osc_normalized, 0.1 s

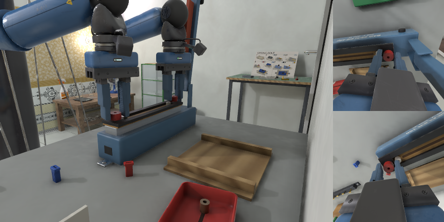R 403 -209 107, 0 0 -100, 64 77 0, 32. L 489 4 108, 0 0 -100, 64 77 0, 32. Base. Camera 601 -612 224, -20 95 -25, 98 21 1

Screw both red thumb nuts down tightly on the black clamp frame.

[0.000, 0.000, 0.000, 0.000, 0.000, -0.176, 0.50, 0.000, 0.000, 0.000, 0.000, 0.000, -0.178, 0.51, 0.000, 0.000, 0.000]
